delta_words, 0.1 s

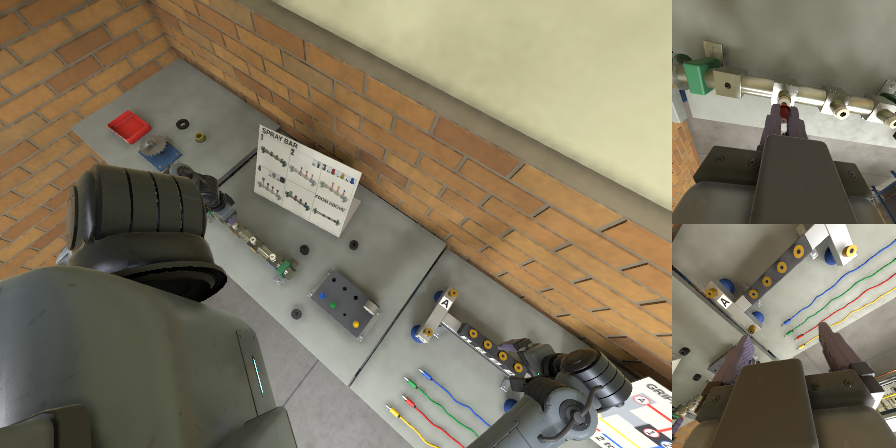R 429 735 -45, 0 100 0, 38 0 -92, 94. L -379 907 417, 0 100 0, 78 0 -63, 13. Base. Camera 1046, 0 91 40, 100 0 0

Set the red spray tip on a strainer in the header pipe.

L right 1 down 5 away 1 close 6
